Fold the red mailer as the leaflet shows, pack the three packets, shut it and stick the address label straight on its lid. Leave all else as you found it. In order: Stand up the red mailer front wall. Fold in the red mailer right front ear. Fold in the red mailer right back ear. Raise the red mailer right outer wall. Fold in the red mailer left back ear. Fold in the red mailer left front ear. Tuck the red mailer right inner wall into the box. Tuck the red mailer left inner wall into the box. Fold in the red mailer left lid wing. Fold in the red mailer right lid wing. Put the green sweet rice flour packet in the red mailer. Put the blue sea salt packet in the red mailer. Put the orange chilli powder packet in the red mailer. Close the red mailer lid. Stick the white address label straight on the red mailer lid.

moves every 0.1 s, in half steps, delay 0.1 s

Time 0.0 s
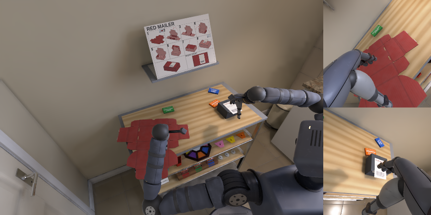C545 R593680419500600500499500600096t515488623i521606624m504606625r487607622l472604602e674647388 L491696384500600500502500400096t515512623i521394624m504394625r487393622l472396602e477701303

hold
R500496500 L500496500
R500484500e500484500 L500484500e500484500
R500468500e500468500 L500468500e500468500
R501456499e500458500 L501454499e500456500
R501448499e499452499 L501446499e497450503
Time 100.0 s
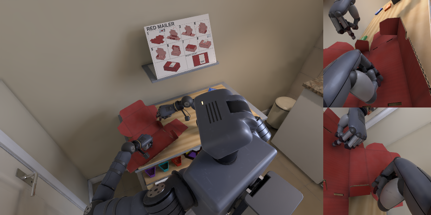C545 R483712436458588522412466468000t521544580i517548625m506544574r490540566l478538560e598698416 L467733399515596523446528420000t521456580i518457622m506456574r490460566l478461559e421692294

hold
hold
hold
hold
hold
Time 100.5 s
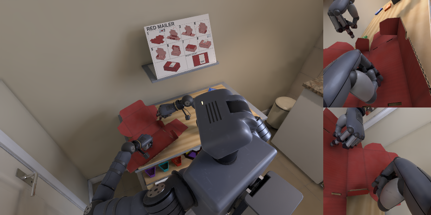C545 R484711437456587522412464468000t521544580i517548625m506544574r490540566l478538560e598698417 L467733399515596523446528420000t521456580i518457622m506456574r490460566l478461559e421692294

R542498505
R587494511
R610492512
R604494512499498499500
R586500515495490488500
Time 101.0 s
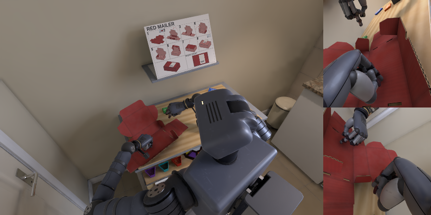C545 R502709439456587522412464468000t521544580i517548625m506544574r490540566l478538560e613694414 L467733399515596523446528420000t521456580i518457622m506456574r490460566l478461559e421692294

R563504519491478478500
R541506522486466469500
R523508523481458461500
R514510522480454456500
R510510520481454458500
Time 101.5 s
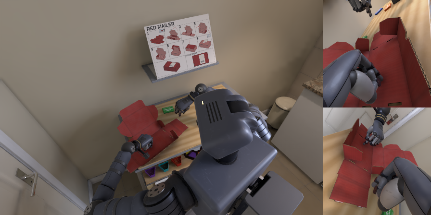C545 R516711443476597503417481447000t521544580i517548625m506544574r490540566l478538560e615686418 L467733399515596523446528420000t521456580i518457622m506456574r490460566l478461559e421692294

R505506512489470472500
R500502506
hold
hold
hold
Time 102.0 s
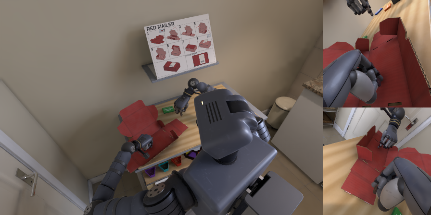C545 R519712445492599493425489434000t521544580i517548625m506544574r490540566l478538560e602683425 L467733399515596523446528420000t521456580i518457622m506456574r490460566l478461559e421692294

Rt500501508i499509502
Rt498492529i498527504
Rt496467542i498545502
Rt495449532i499546497l501500500
Rt496456514i500530495
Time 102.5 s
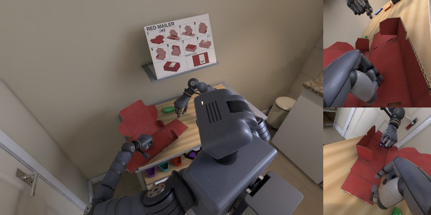C545 R519712445492599493425490435024t518525618i515585628m506544574r490540566l478538560e602683425 L467733399515596523446528420000t521456580i518457622m506456574r490460566l478461559e421692294

Rt498474500
Rt499489498
Rl501501500
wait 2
R497508500t500504501i500496501
R497516500t500512501i500488501
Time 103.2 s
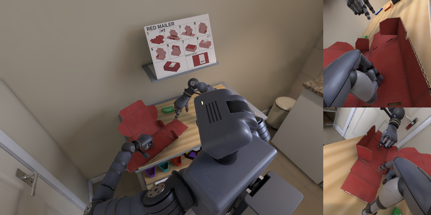C545 R519712445492599493425489435071t515488623i515604624m506544574r490540566l479539560e602683425 L467733399515596523446528420000t521456580i518457622m506456574r490460566l478461559e421692294

R497520500t500513501i500488501
R496520501t500512498i500492498
R496520501t500510493i500491489
R499520501t501512485i501488482
R499520501t501510485i501490485
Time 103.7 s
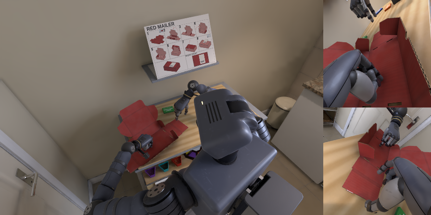C545 R518717444492599493425489435044t515506622i515587623m506544574r490540566l479539560e602685424 L467733399515596523446528420000t521456580i518457622m506456574r490460566l478461559e421692294

R497518500t500505491i500497492
R497518500i499501500
R499520501t500506498i501495498m500500499r500500499l500500499
R497520503t500502499i500497500m500499500r500499500
R496520501t501505498i501496498m500500499r500500499
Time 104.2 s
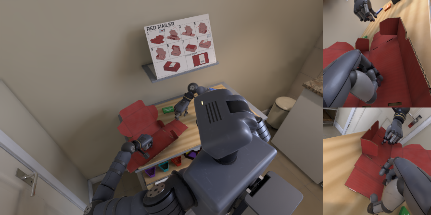C545 R519721444492599493425489435029t516516608i516577608m506544574r490541566l479539560e602687423 L467733399515596523446528420000t521456580i518457622m506456574r490460566l478461559e421692294

R497520500t500500499i500501501m500500501r500500501
R497518500l500500501
hold
hold
hold
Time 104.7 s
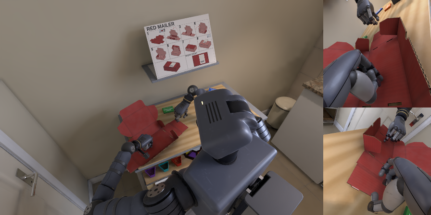C545 R518726444492599493425490435025t516519606i516575608m506543575r490540567l478539560e602688422 L467733399515596523446528420000t521456580i518457622m506456574r490460566l478461559e421692294

R499502501r500500499
R499508501
R497536500
R494564500
R494562500
R493538498
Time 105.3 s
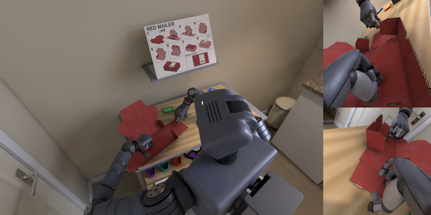C545 R518733444492599493425489435025t516519606i516575608m506543575r490540566l478539560e601691421 L467733399515596523446528420000t521456580i518457622m506456574r490460566l478461559e421692294

R489518494
R485510489t501500501
R481510485
R480510483
Rt500501500
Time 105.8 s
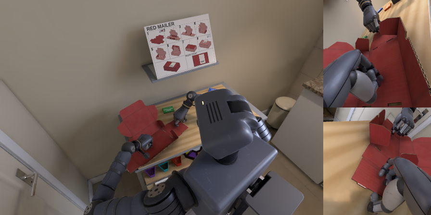C545 R516737443492600494425490435026t516518606i516575608m506543575r490540566l478539560e600693420 L467733399515596523446528420000t521456580i518457622m506456574r490460566l478461559e421691294

R489510491
R491506492
R491502492t500503500 Li501508496
R491498492t500503499
R491494492t500504499
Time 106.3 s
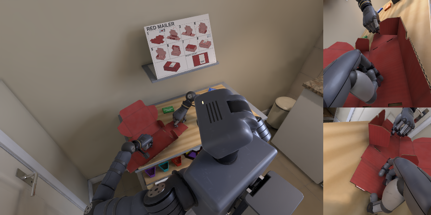C545 R516737442492600494425490435028t517516607i516575608m506543575r490540566l478539560e599693420 L466733399514596523446527420000t521456580i520458622m506456574r490460566l478461559e421692294

R492488494496500504500 Li499506497
R495482497493500507500
R496478498491500508500t499504499 Li501501500
R493474498491500511500 Li501499501
R490470495489500512500e504494502 Li501499501
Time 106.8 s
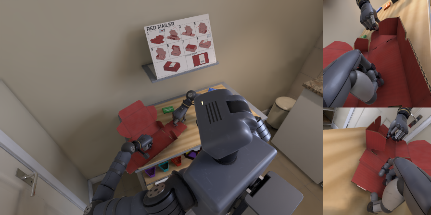C545 R515733441487599489425483435026t517518607i516575608m506543575r490540566l478539560e600693420 L466733399514596522446526420000t521457581i519468616m506456574r490460566l478461559e421691294

R489468494488500513500 Li499495503
R485468492485500516500 Li500497502
R482472489483498517500t499504498 Li499496503
R480476486485498516500 Li499495503
R478482485488500513500 Li499494504
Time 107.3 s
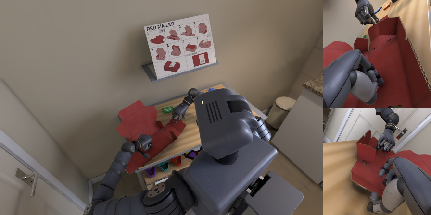C545 R512724439474594478429466438025t517519606i516575608m506543575r490540566l478539560e600693420 L466733398514597522446526420000t521457581i520468616m506456574r490460566l478461559e421691294

R471492483497500503500 Li498491505
R467506481506500492500t500499501 Li498492504
R471528483515500481500t501497502 Li498492504
R481546487521500476500 Li497491505
R488548495520500477500 Li497489506
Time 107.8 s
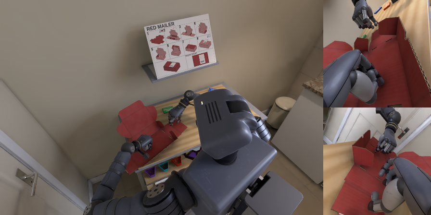C545 R506727434479596482427473437025t516520606i516575608m506543575r490540566l478539560e597694420 L466733398514597522446526420000t521456580i520467616m506456574r490460566l478461559e421691294

R490540495514500485500
R492516497 Li496488506
R495490497497500503500
R492466497492500509500 Li496487507
R488454492488500513500 Li496486507
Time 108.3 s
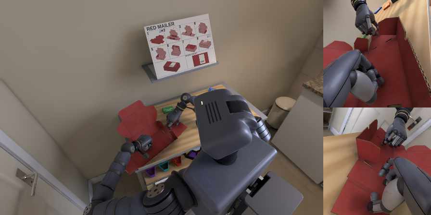C545 R504730433486598488426482436025t517519607i516575608m506543575r490540566l478539560e595694420 L466733398514597522446526420000t521456580i520466617m506456574r490460566l478461559e421691294

R481448487483500517500
R475448484482500519500 Li496487506
R470454478480500520500 Li496485507
R466458474482500522500e490510495 Li495485507
R459468469483500520500 Li495484508
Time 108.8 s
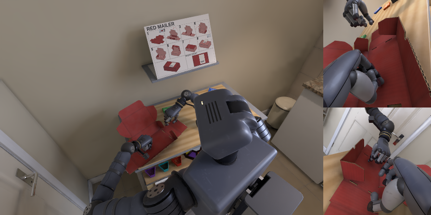C545 R498717427470592474430461440025t517519607i516575608m506543575r490540566l478539560e594695419 L466733398514597522446526420000t521456580i520466617m506456574r490460566l478461559e421691294

R462474472486500515500
R490478495491500508500
R524476527 Li496486506
R552472553 Li496485506
R570468567 Li495484506
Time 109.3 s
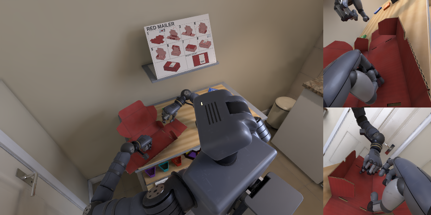C545 R496708425462587467435450443026t517519607i516575608m506543575r490540566l478539560e592697419 L466733398514597522446526420000t521457581i520465618m506456574r490460566l478461559e421691294

R583474579 Li495482507
R584484580 Li494479508
R555494553 Li494479509
R520502522
Li494481509
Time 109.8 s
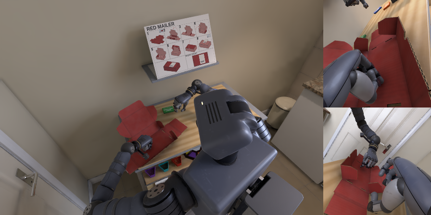C545 R514703441461586467435449443026t517519607i516575608m506543575r490540566l478539560e601690421 L466733398514597522446526420000t521456580i520464617m506456574r490460566l478461559e421691294

Li494481508
R497502503
hold
R500514506503500495500e504492504 Li494480508
R500534506512500487500 Li494480508
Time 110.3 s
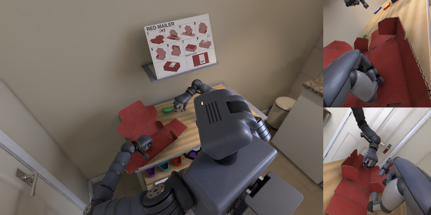C545 R514703441462587467435450443026t517519607i516575608m506543575r490540566l478539560e601690421 L466733398514597522446526420000t521456580i520465617m506456574r490460566l478461559e421691294

R502548506518500481500
R502554506518498478500 Li494481508
R502554506518498478500
R502554506518500478500
R502554506518500478500 Li495482508
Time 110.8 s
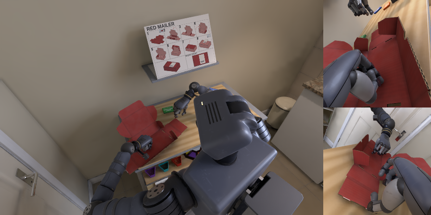C545 R515716442479596482428472436026t517519607i516575608m506543575r490540566l478539560e601689422 L466733398514597522446526420000t521456580i520464617m506456574r490460566l478461559e421691294

R501552507518500478500 Li495483508
R500542506515500484500
hold
R500506503 Li495483508
hold
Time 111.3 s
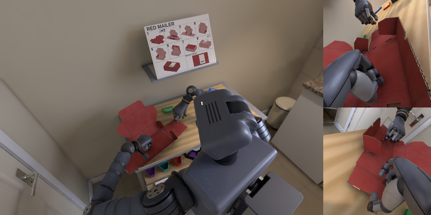C545 R516725443492599494425490434026t517519607i516575608m506543575r490540566l478539560e600689422 L466733398514597522446526420000t521456580i520465618m506456574r490460566l478461559e421691294

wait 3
R500504506 Li495482508
Li495481508
hold
Li495483506
Li496484505
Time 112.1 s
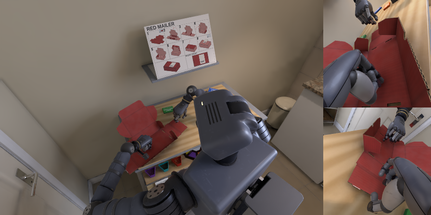C545 R517725443492599494426489434026t517519607i516575608m506543575r490540566l478539560e600689422 L466733397514597522446526420000t521457581i519462621m506456574r490460566l478461559e421691294

R498510507 Li495484505
R492540512 Li495483505
R486570518 Li495482505
R488566513 Li495482505
R491542505 Li495482504
R490520498 Li495482504
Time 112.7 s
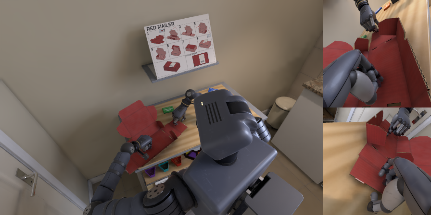C545 R515736445492599493426489434026t517519607i516575608m506543575r490540566l478539560e597692421 L466733398515596522446527420000t521457581i518458622m506456574r490460566l478461559e421691294

R486514491 Li495482504
R480514486t499500500 Li495481504
R478514485
Li494480504
R489514494 Li494479504
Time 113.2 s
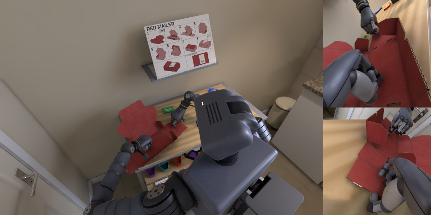C545 R512737443492600495425490435027t517517607i516575608m506543575r490540566l478539560e596693421 L466733398514596522446527420000t521457581i518456623m506456574r490460566l478461559e421691294

R489510494t500503499 Li494479504
R489504494 Li494479504
R490500495t500504499 Li494478504
R490496495t499504499
R490490495494498502500t499505499 Li494478504
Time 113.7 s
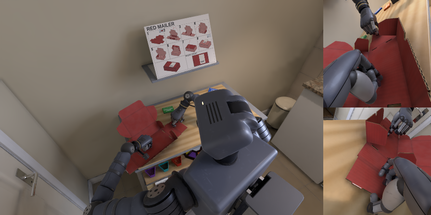C545 R512737443492600494425490434028t517516607i516575608m506543575r490540566l478539560e596693421 L466733398515596522446527420000t521456580i517453624m506456574r490460566l478461559e421691294

R490484495493500507500t499505498 Li494480503
R488480495492500509500t499506498
R486476493491500511500 Li495484502
R486474491487498512500e501498501
R485474489485498513500e501498501 Li496489501
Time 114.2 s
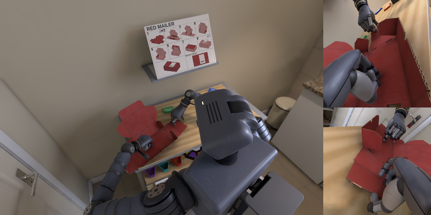C545 R512732443486598489426483435026t516518606i516575608m506543575r490540566l478539560e596693421 L466733398515596523446527420000t521456580i516445626m506456574r490460566l478461559e421691293

R482476489485498516500t500505499 Li497493501
R481476487483500517500 Li497495500
R480480486483500517500 Li497496500
R477486486486500515500 Li498498500
R471496483497498503500t500502500
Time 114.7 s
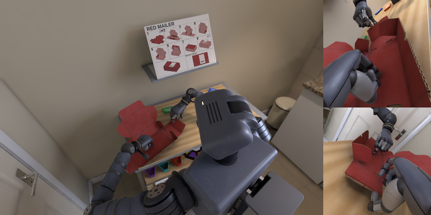C545 R509724440473593477430464438024t516520606i516575608m506543575r490540566l478539560e596694420 L466733398515596523446528420000t521456580i516442627m506456574r490460566l478461559e421691293

R467508481508498491500 Li498499500
R471526485515500481500 Li498500500
R479544489520500477500t500500501 Li499501500
R485548492518500478500 Li499502499
R489542494515500484500t500500501 Li499504499
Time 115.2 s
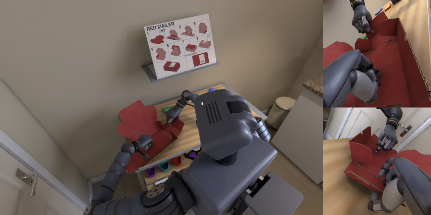C545 R503727436480596482428473436023t516521606i516575608m506543575r490540566l478539560e592694421 L466733398515596523446528420000t521456580i516443627m506456574r490460566l478461559e421691294

R490518495505500493500 Li500505498
R490490495497500503500t500500499
R488468492491500508500 Li500505498
R485456489488500513500t500501499 Li500506498
R480448483483500517500 Li500508498
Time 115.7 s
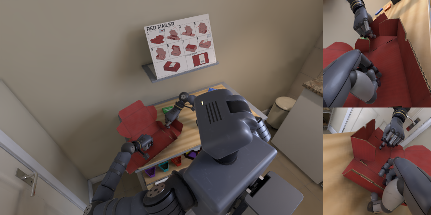C545 R501731435486598488426482435026t516518607i516575608m506543575r490540566l478539560e591694421 L467733399515596524446528420000t521456580i516445626m506456574r490460566l478461559e421692294

R474448480482500519500 Li501509497
R469450474480500520500 Li501511496
R464456471480500523500 Li502512496
R460464466482500519500 Li502513495
R461470468486500515500l501499499e483510493 Li502514495
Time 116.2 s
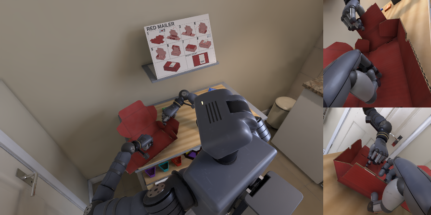C545 R494716428469591473432459440026t516518607i516575608m506543575r490540566l478539560e589696419 L467733399515596524446528420000t521456580i516446626m506456574r490460566l478461559e421692294

R488472492492500509500e499498501 Li502515494
R523470523e518486508 Li503515494
R551466548r500499500 Li503516493
R567468564 Li503517493
R580476576l500501500 Li503518493
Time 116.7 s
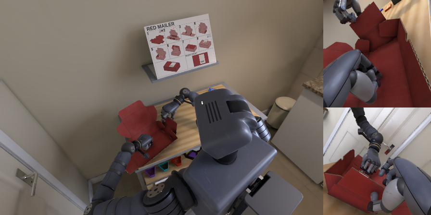C545 R495708429462587467435450442025t516519606i516575608m506543575r490540566l479538559e590695420 L467733399515596524446528420000t521456580i517448626m506456574r490460566l478461559e421692294

R585484577499500499500t500499500
R555492550
R519498518
R499502501
hold
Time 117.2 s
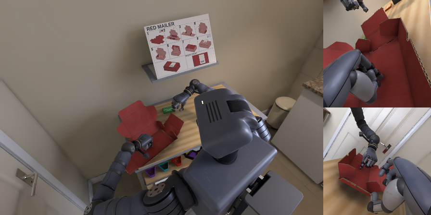C545 R511704443462586467435449443026t516518606i516575608m506543575r490540566l479539559e597690422 L466733399515596524447528420000t521456580i519452625m506456574r490460566l478461559e421691294

hold
hold
R496500498
hold
hold
hold
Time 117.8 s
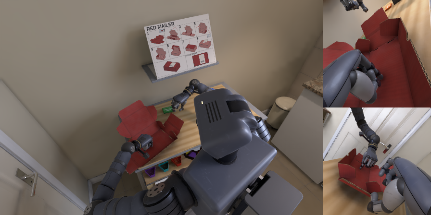C545 R511704443462586467435450443026t516518606i516575608m506543575r490540566l479539559e597690422 L466733399515596524447528420000t521456580i519452625m506456574r490460566l478461559e421691294

hold
Rt501499504i500503505m500500504
Rt501492512i501513514m499505522
Rt499481516i502523515m498528543
Rt497474512i504524509m499552543
Rt499480505i506512503m500554525
Rt500489500i505503501m502532506
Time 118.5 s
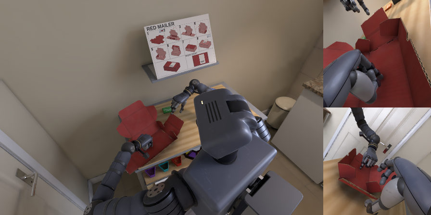C545 R511704443462587467435450443071t516499623i518600625m504570619r490540566l479539559e597690422 L466733399515596524447528420000t521456580i519452625m506456574r490460566l478461559e421691294

Rt500496499i503502500m502515500
hold
R496500496500504500500t499505501i501496500m500495499
R486498467501526499500t500512502i500487501m500489500
R478498436502548496500t500512501i500486501m500489500e589516464
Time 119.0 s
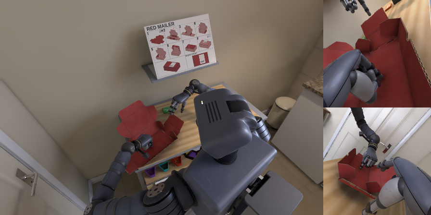C545 R510704442462586467435450443096t515489624i524603625m506603625r490540566l479539559e597690422 L466733399515596524447528420000t521456580i519452625m506456574r490460566l478461559e421691294

R474496419503558495500t500512500i500488500m500488500
R471498416502560496500t500509500i500489500m500488500
R469500423500556497500t500510500i500490500m500488500 Li501512494
R470504433500550497500t500511500i500489500m500488500
R473504439499546496500t500509500i500496500m500493500
